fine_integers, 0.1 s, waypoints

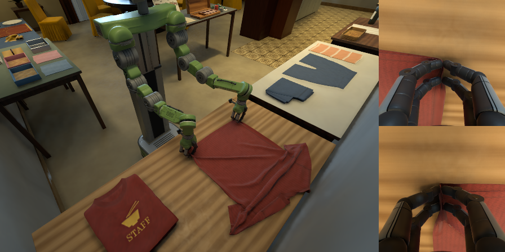R 607 -208 815, 0 0 -100, 1 100 0, 0, tips 18 -9 144, 18 6 143, -18 9 144, -18 -7 144. L 641 227 815, 0 0 -100, 0 100 0, 0, tips 18 8 144, 18 -7 143, -18 -8 144, -18 8 144. Base. Camera 1083 -641 1694, -51 48 -71, 69 72 -2
60700,-20777,81454,79,31383,-62,0,1844,-889,14370,1842,613,14284,-1842,855,14366,-1842,-740,14359,64111,22746,81497,-65,-31389,-48,0,1820,841,14379,1842,-669,14279,-1842,-757,14377,-1842,766,14395,0,0,0

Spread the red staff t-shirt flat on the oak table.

59544,-21360,84862,150,31430,12,89,1842,1608,12777,1842,-2796,11877,-1842,-2936,11745,-1842,2962,11736,62230,23049,84861,-68,-31427,68,0,1821,-1677,12770,1842,2815,11861,-1842,2954,11753,-1842,-3020,11685,40,8,0
